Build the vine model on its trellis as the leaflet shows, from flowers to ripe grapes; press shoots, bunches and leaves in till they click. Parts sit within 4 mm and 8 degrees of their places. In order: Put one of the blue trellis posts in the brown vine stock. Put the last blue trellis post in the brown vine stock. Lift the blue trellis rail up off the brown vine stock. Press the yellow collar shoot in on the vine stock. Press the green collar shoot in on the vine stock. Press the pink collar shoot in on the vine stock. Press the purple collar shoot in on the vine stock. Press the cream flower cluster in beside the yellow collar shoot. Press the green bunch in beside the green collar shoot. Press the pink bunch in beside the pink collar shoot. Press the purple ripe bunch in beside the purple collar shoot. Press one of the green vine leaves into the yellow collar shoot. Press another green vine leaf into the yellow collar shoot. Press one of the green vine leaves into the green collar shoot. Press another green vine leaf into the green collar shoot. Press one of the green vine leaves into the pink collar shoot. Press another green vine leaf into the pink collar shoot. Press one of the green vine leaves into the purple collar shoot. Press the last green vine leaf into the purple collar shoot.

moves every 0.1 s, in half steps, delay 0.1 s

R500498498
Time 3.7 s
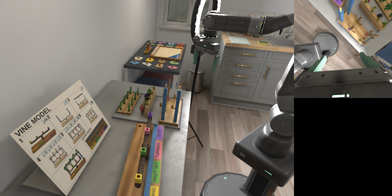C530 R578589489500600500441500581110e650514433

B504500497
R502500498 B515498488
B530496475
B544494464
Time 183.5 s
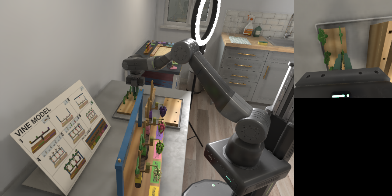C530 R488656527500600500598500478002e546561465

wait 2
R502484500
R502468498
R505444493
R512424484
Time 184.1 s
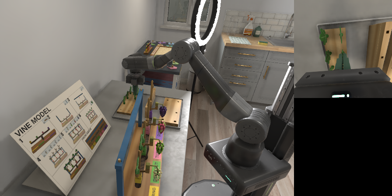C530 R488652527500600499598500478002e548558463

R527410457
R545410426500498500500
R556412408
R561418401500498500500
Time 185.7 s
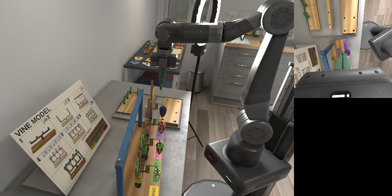C530 R521592445500600501599500484002e608514414

R488476362498498500500
R484480363498496500500
R479482361
R478484364498498500500
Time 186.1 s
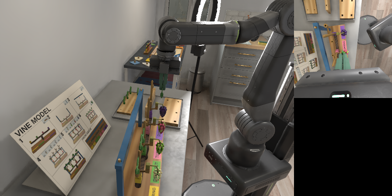C530 R519587417500600501599500486002e610514411

R476490378498498500500
R471498399
R461518435498498500500
R452536467
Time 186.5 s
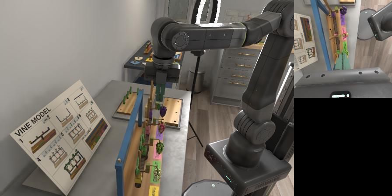C530 R513586393500600501599500487002e602515407

R460536490
R473526498
R490512502
hold
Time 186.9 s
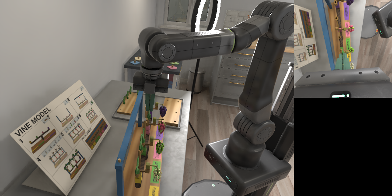C530 R506593391500600500599500488002e595516405

hold
hold
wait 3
R500500502
hold
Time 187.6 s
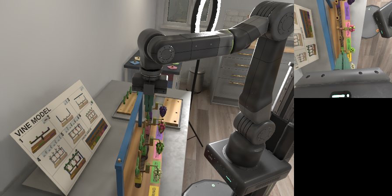C530 R506593391500600500599500488002e596516405

hold
hold
R496500501
R490502500
R492504499
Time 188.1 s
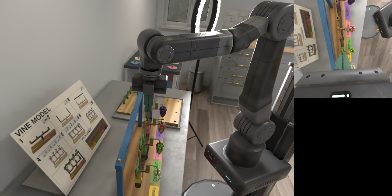C530 R505593391500600500599500488002e595517405

R498504500
R502504502
R502506502
R502508500
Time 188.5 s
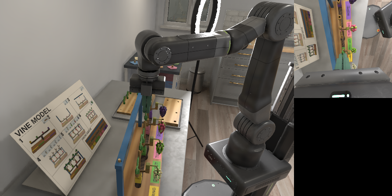C530 R504594391500600500599500488002e594517404

R502508500
hold
hold
hold
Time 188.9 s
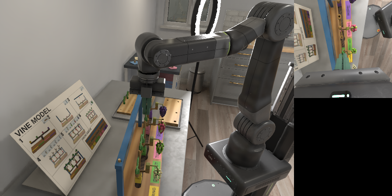C530 R504596391500600500599500488002e593517404

R502508500
R502516500
hold
hold
R502500500
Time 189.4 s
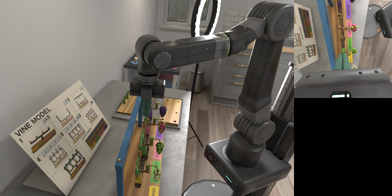C530 R504597391500600500599500488002e593517404

R502498500
R502496500
hold
hold
R502500502
R502502502500500500520
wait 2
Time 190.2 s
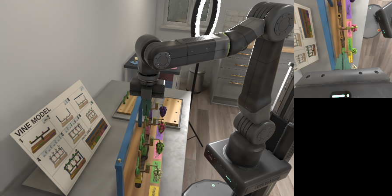C530 R504597391500600500599500488002e593517404

hold
hold
R502500500
hold
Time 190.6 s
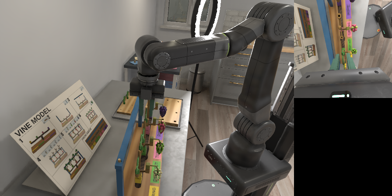C530 R504598391500600500599500488022e593517404

hold
R502482500
R500462502
R497442507
R491438518
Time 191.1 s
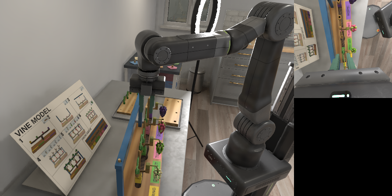C530 R504592391500600500599500488022e594517404

R476466540
R460504565500502500500
R446534592
R443548609500504500500
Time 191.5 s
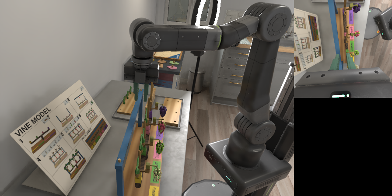C530 R497588402500600500599500487022e590518406

R446556616
R450556618500504500500
R457556620
R461556624502502502500
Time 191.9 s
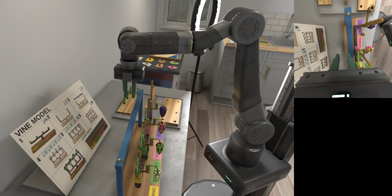C530 R485600426501600499599499485022e577522411

R468556625502502502500
R474556626502504502500
R480556627
R484556628500502502500
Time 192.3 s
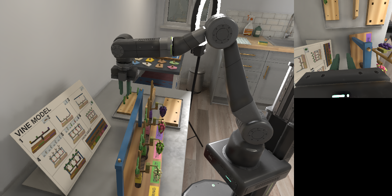C530 R478614457500600500598500482022e561531424

R486556628500504502500
R488554628
R488554626502502500500
R486554626502502500500
